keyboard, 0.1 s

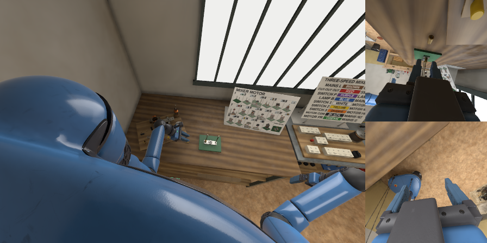R 592 720 76, 0 100 0, 87 0 -50, 94. L 30 838 390, 74 67 -5, 8 0 100, 25. Base. Head 30 58. Camera 922, 0 85 53, 100 0 0

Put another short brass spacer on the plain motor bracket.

L> a2 f5 q1 l1
